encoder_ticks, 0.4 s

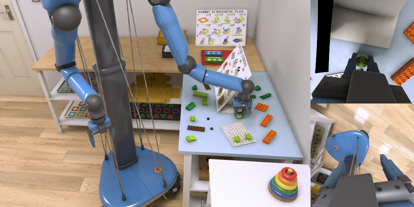R joints -2 -42 128 0 -86 2, 180 -212 863, 0 0 -100, 0 -100 0, 94. L joints 38 16 65 -15 -84 104, 386 526 797, -19 17 -97, 64 77 1, 30. Torso joints 775. Base. Camera 1100 -466 1756, -68 42 -60, 55 83 -5
2025,1571,3506,2048,1067,2071,94,2480,2229,2787,1881,1094,3231,30,775,0,0,2048

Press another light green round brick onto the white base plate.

2024,1572,3505,2048,1066,2072,94,2377,2218,2869,1900,968,3427,0,775,0,0,2048
